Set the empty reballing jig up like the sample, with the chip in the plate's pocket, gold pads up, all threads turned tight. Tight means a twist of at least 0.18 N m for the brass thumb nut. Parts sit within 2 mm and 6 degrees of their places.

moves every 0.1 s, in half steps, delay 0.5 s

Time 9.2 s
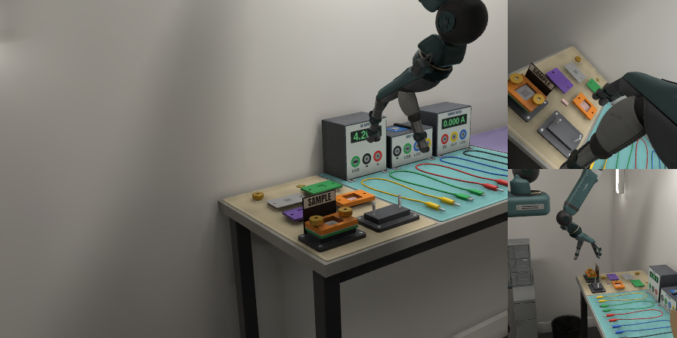C517 R559563488500600500443500582096t515488623i521606624m504606625e554433501

hold
Rm500498500
Ri498500500m500481499
Ri496500500m500456485
Ri495500500m501444462
Ri496500500m502456456
Rm502480467
Rm501495485
Rm501498493
Rt500501501i500498501m500500495
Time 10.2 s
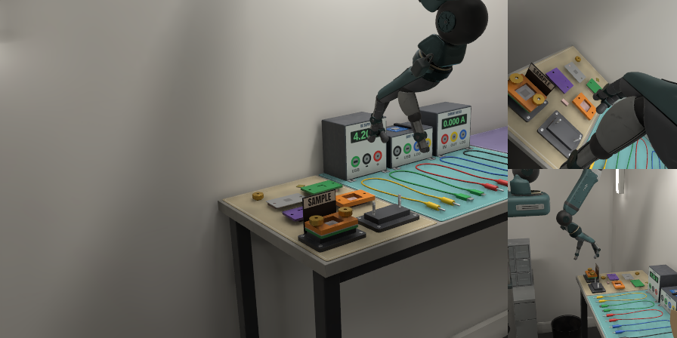C517 R559563488500600500443500582087t515488623i519605624m504575619e554433501

R494500513t500511501i500483501
R485500535500502500500t500512501i500484501
R475500561500504500500t500513501i500487500
R467500582500506500500t500509501
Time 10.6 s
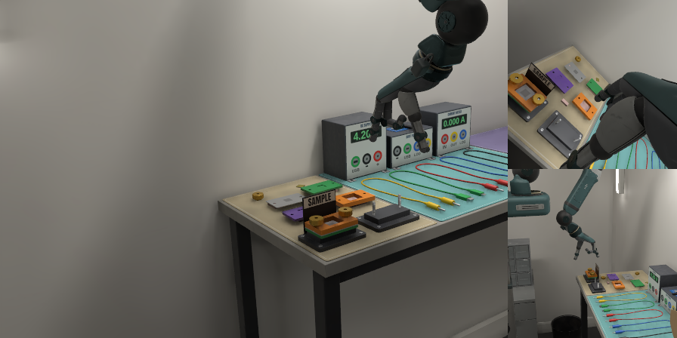C517 R559563488500600500443500582072t515488623i516605624m506544579e554433501

R463498593500506500500i499495500
R461498599501504498500t500503498
R459498600501504498500t500500499i500498500
R460498598t500509500i501487499m500500498
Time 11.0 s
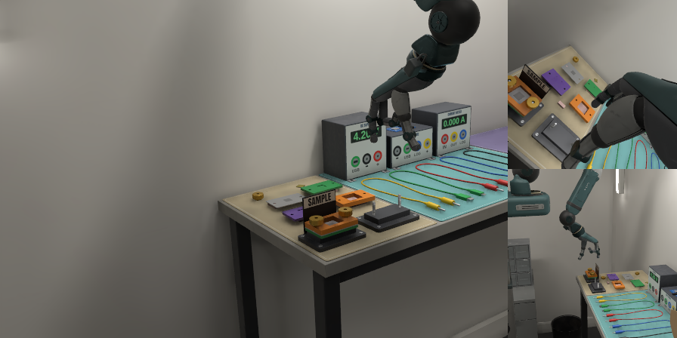C517 R556563493500600500444500583056t515496624i516590625m506544575e555431501

R460500598502504501500t500504500i500499500m500499500
R460500598t500506500i500495500
R463506595t500500499i500506501m500500501
R464516589501502498500i500504500
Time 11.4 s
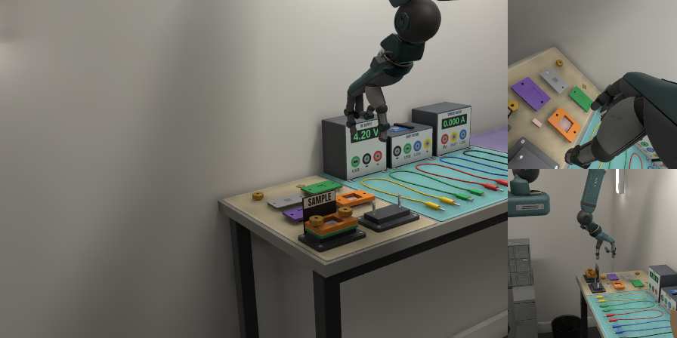C517 R548563513501600500447501585045t515505625i515585625m506544574e560423501

R470532579t500499500
R474550563
R482562545
R490568526
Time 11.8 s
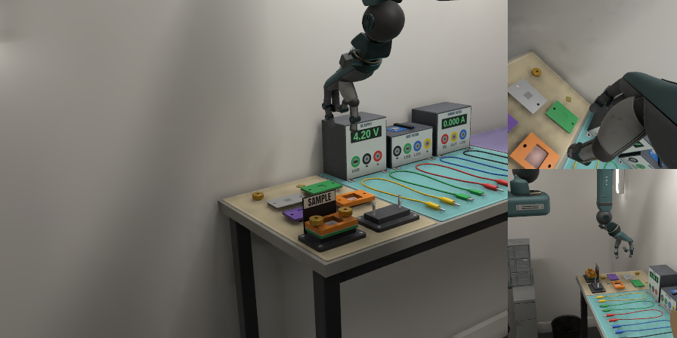C517 R539563535501600500449500586037t515510625i515580625m506543574e562423502

R496564513
R499554504
R500534500
R500514500
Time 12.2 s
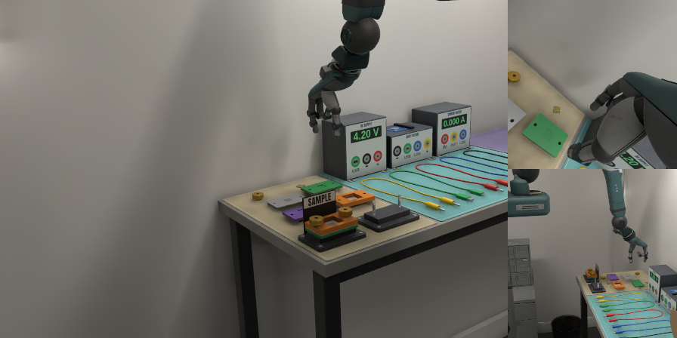C517 R533572550502600500450501587040t515509624i515584625m506544574e562432505

hold
hold
R498522493
R494546486499500502500
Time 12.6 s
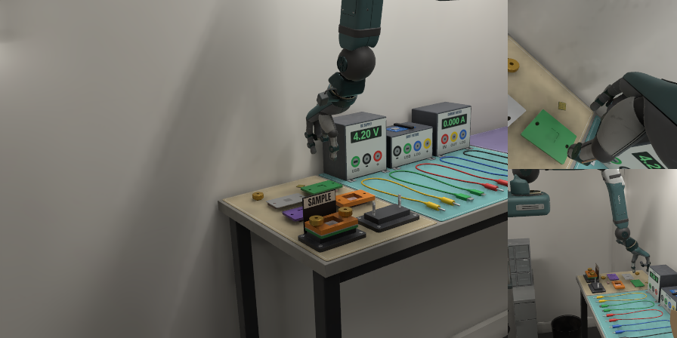C517 R532585553502600500450501587040t515509624i515584625m506544574e561446508

R491562481
R489566480499500504500
R493554488
R497536495
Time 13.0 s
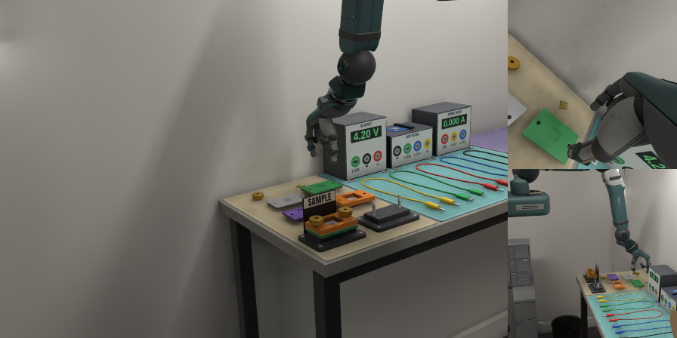C517 R532586553502600501450500587040t515509624i515584625m506544574e561448508

R501518498
hold
R500500500
hold
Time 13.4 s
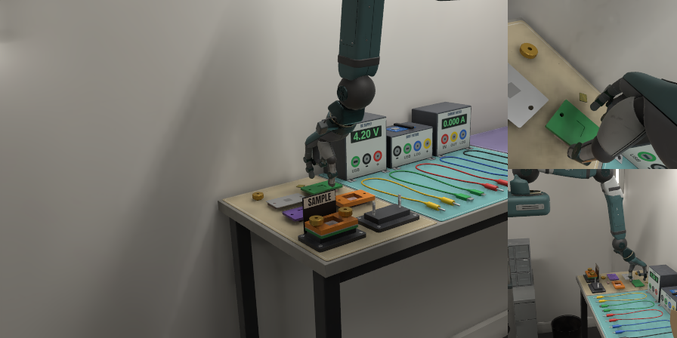C517 R530599549500600500450500587040t515509624i515584625m506544574e559460508

Rt500505500i500495500
hold
Rt500505500i500495500
Rt500504500i500495500
Ri500495500
Rt500499500i500499500
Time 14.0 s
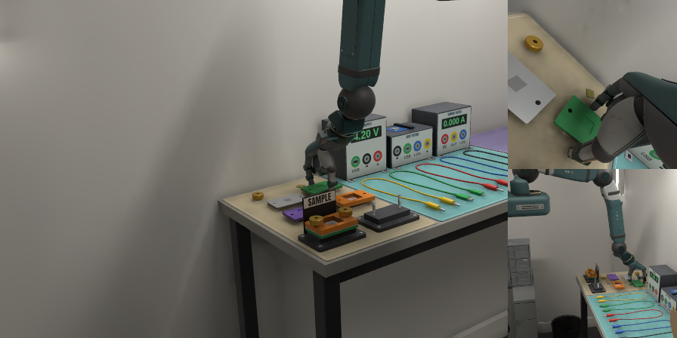C517 R530603549500600500450500587040t515509624i515584625m506544574e559465507

Rt500504500i500496500m500500499
Rt501508499i501493499m500500497
Rt501511499i501491499
R500498500i501491499m500500497
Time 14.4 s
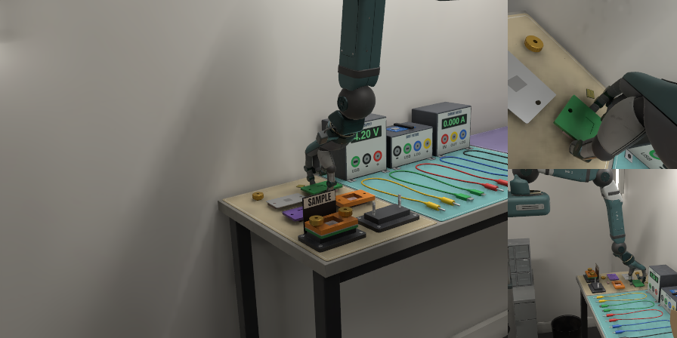C517 R530603549500600500450500587032t515514625i515578625m506544574e559465507

R500492500t501511499i501489499m500500497
R501472498m500500497
R504454495m500500497
R513444477
R526448456t500511498m500500497
R537468432
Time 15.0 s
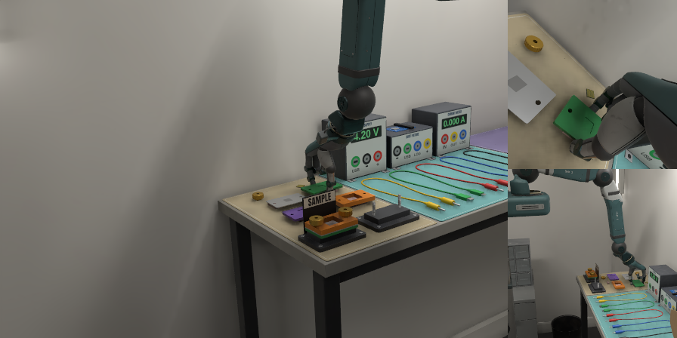C517 R530602549500600500450500587030t515515624i515577625m506544571e559464507

R547488416
R551498409m500500497
R549500408498502501500
R549502406
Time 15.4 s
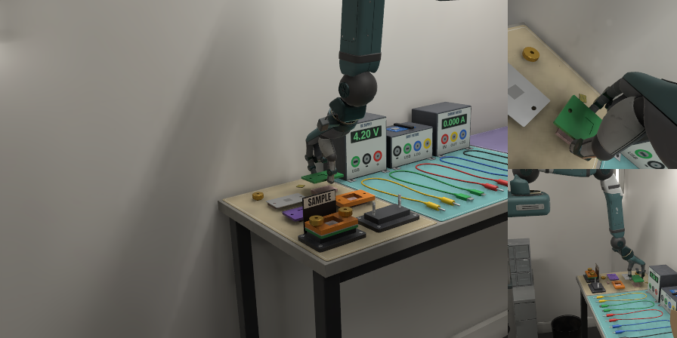C517 R531594547500600500450500587030t516515625i516577626m506544568e558455508

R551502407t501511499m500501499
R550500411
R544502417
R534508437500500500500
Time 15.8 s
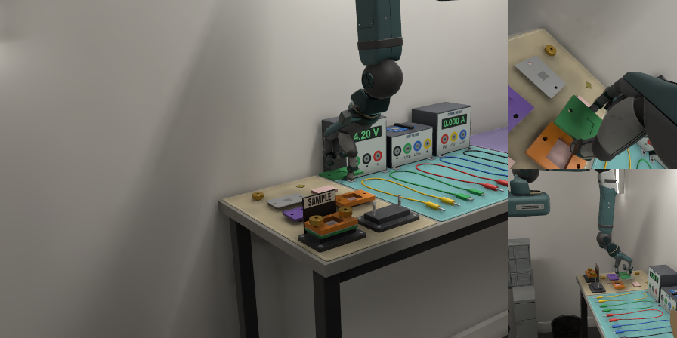C517 R540589530499600500450500587030t515515624i516577626m506544565e558449507

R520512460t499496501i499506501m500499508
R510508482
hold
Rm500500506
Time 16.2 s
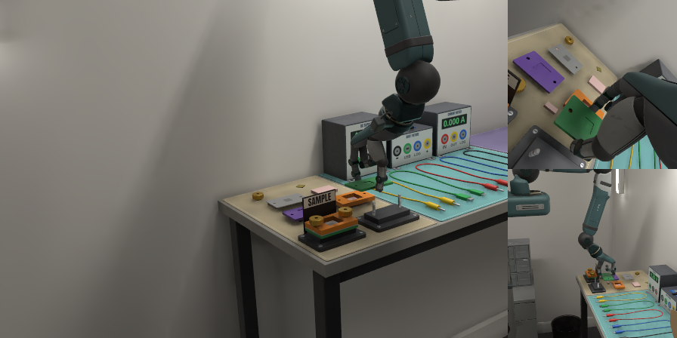C517 R551589510499600499451500587030t515516624i516577626m506545563e558452507

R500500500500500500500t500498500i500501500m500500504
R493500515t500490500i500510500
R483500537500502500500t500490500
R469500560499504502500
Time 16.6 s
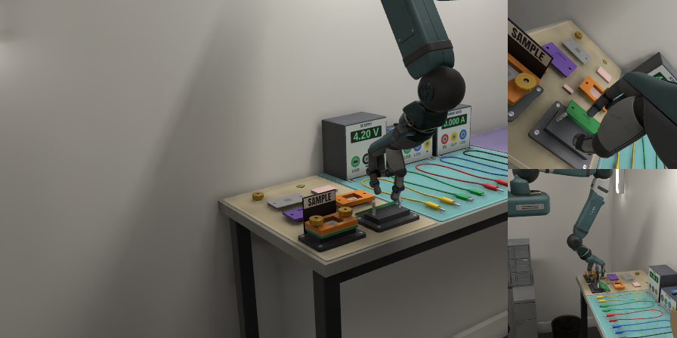C517 R556591500498600499450500587021t516522624i516572625m506544569e557457507

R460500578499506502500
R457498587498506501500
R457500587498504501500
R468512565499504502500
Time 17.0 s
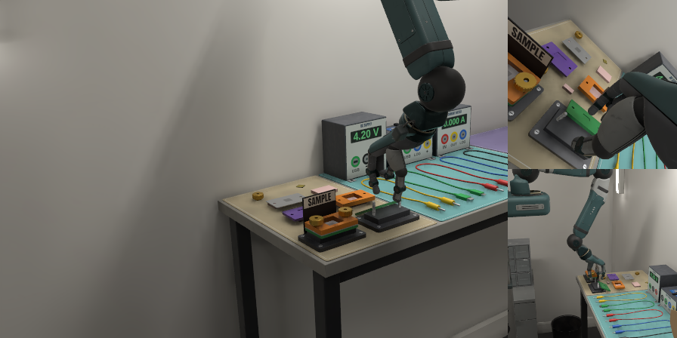C517 R556591501498600499451500587028t515517625i515576626m506544574e557457507

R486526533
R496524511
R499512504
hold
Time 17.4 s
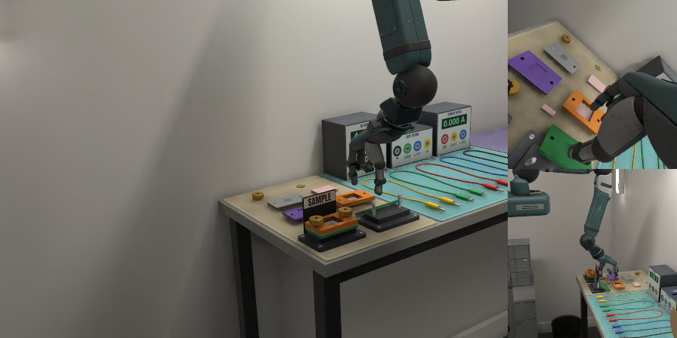C517 R548591517497600498454500589039t515510625i515584626m506544574e558452507

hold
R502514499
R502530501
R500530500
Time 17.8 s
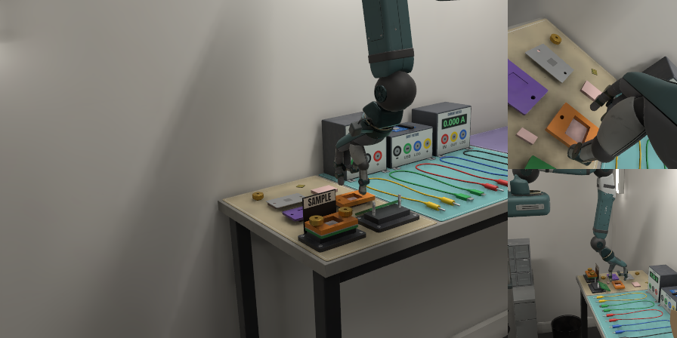C517 R544595526496600498455500589040t515509625i515584626m506544574e559455508

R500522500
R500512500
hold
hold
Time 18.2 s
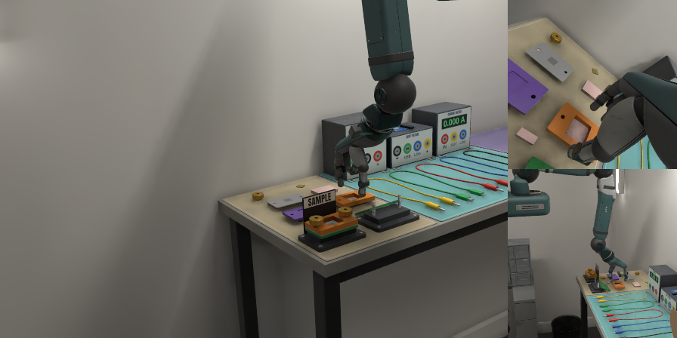C517 R544597526496600498455500589040t515509625i515584626m506544574e559456508

Rt500506500i500496500
hold
Ri500495500
Rt500504500i500495500
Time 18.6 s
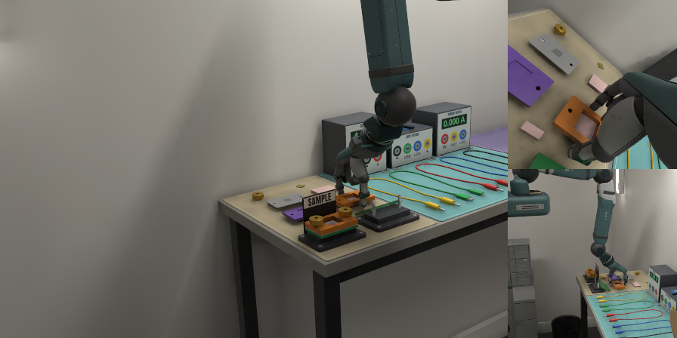C517 R544602526496600498455500589040t515509625i515584626m506544574e559461508

Rt500503500i500495500
Rt500499500i500499500
Rt500504499i500495499m500500499
Rt501509499i501491499m500500497
Rt501512498i501489498
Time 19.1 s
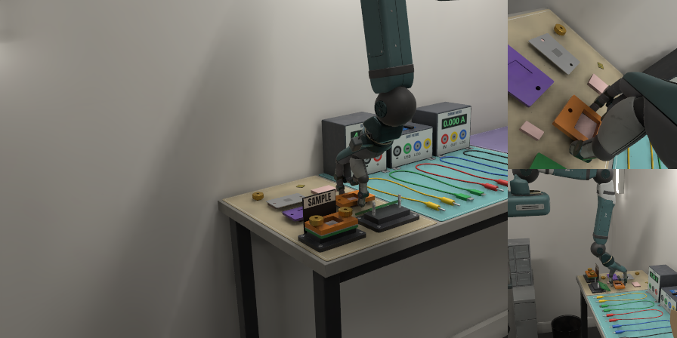C517 R544602526496600498455500589033t515514625i515580626m506544574e559461508

R500498500m500500497
R500492500t501513498i501488498m500500497
R496484507m500500497
R490478518501498498500m500500497
R477484541501496498500
R464494562501496496500m500500497
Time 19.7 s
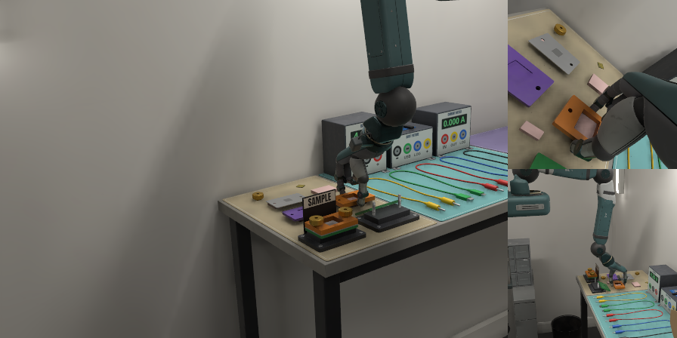C517 R544602526496600498455500589030t515516624i515577625m506544572e559461508

R458498571503494497500
R461500567503494497500
R473506548m500500497
R483510528
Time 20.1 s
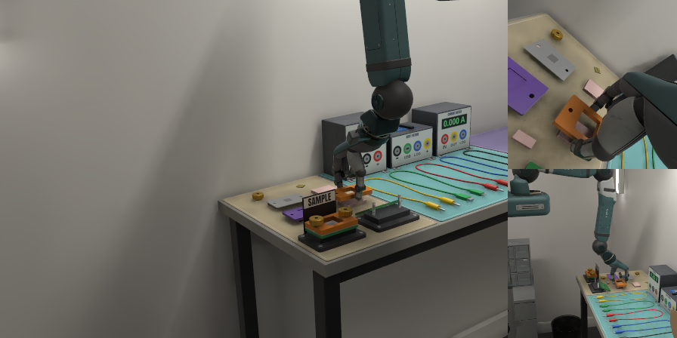C517 R542599529497600498454500589030t515516624i515577625m506544568e559458508

R492514512
R498514506m500501499
R502510501
hold
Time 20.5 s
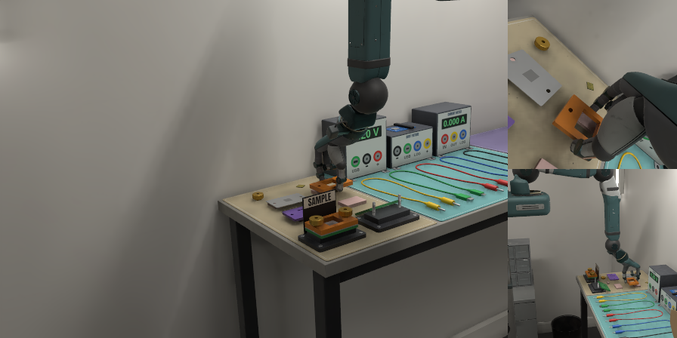C517 R534599543499600500451500587030t515516624i515577625m506544566e559459508

hold
R500500500500498500500
hold
hold
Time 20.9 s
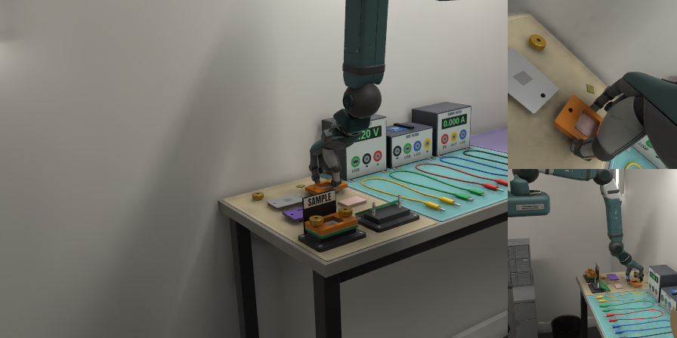C517 R532602546499600500451500587030t515516624i515577625m506544563e559462508

R500500500500500500500t501509499i501491499
Rt500503500i500497500
Rt500499500i500501500
Rt500497500i500503500
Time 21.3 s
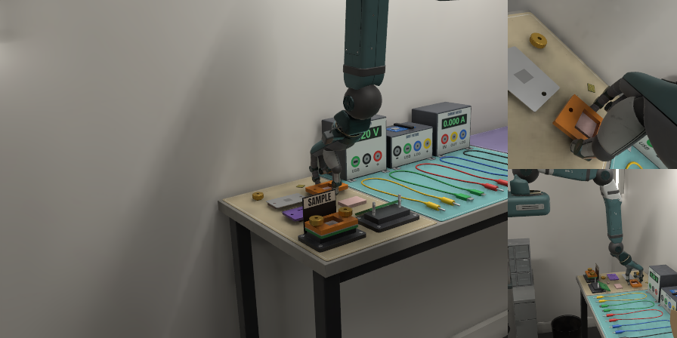C517 R532602546500600500451500587030t515516624i515577625m506545563e559463508

Rt500495500i500505500
Rt500493500i500507500m500499505
Rt500495500i500505500m500498507
Rm500499509
hold
Rm500501504
R500498500m500500502
R500488500
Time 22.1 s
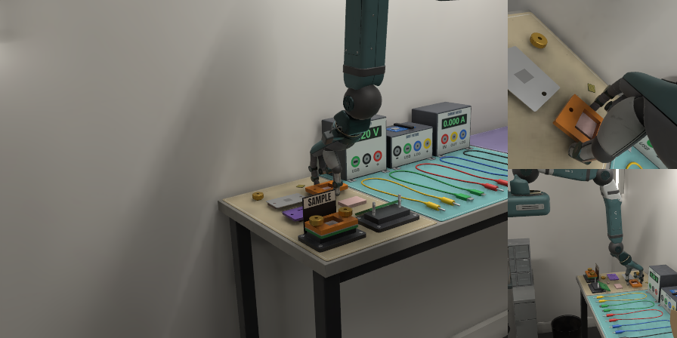C517 R532602546500600500451500587039t515510624i515584625m506544565e559463508

R501476498m500500501
R504470493498500499500
R509470484497500497500
R524480461491500495500
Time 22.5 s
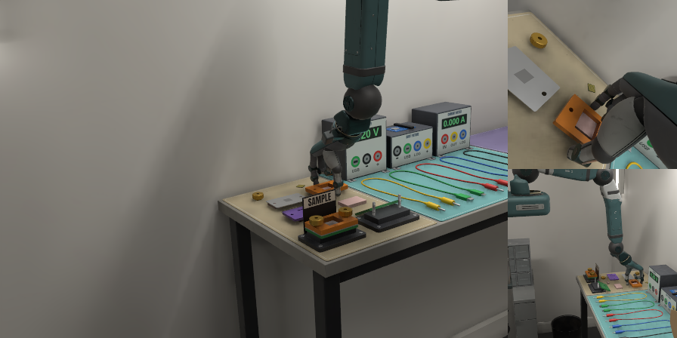C517 R532602546500600500451500587042t515508624i515585625m506544573e559463508

R537492440486500492500
R545500428483500488500
R548502425483500488500
R546500424482500490500
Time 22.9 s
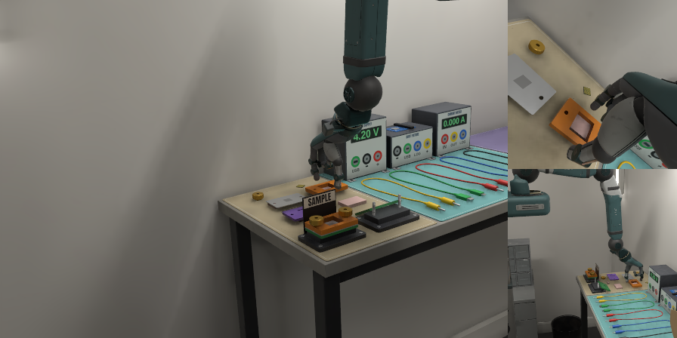C517 R533597545500600499451501587042t515508624i515585625m506544574e559458508

R546500424482500490500
R545500428483500488500
R541502433482500490500
R533502447486500492500
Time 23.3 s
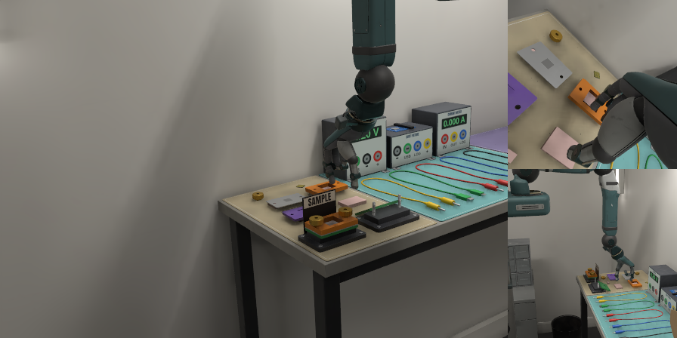C517 R541595531506599489451513586042t515508624i515585625m506544574e559452508

R524500463491500495500
R512500481495500496500
hold
hold
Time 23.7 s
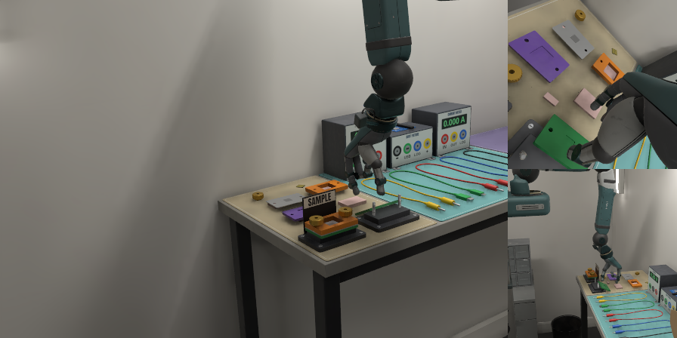C517 R551595514514596476452527584042t515508624i515585625m506544574e560449508

hold
hold
hold
Rt500498501i500503501
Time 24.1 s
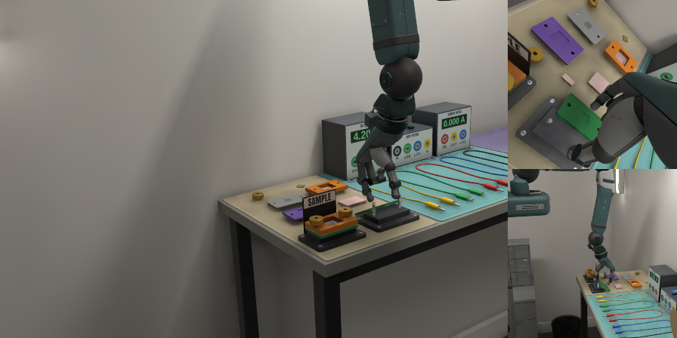C517 R556595507517594471453534582042t515508624i515585625m506544574e560448508

Rt500492501i500510501
Rt500485500i500516499
Rt500483499i500516498
Rt500487498
Ri500505499
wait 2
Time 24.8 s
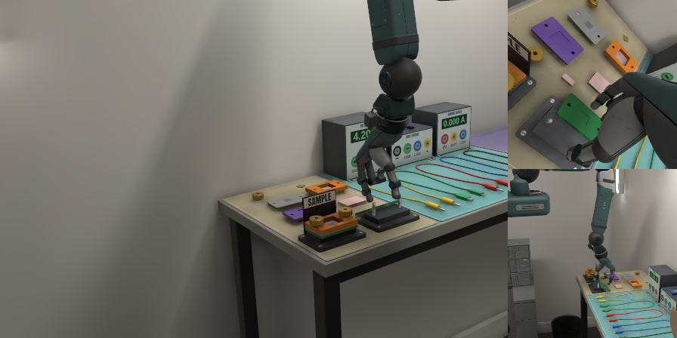C517 R556595507517594471453534582046t515505625i515589626m506544574e560448508

R499502502t500505501i500495501
Rt500512501i500488501
R498504501t500515501i500487501
R497504503t500513497i500490499
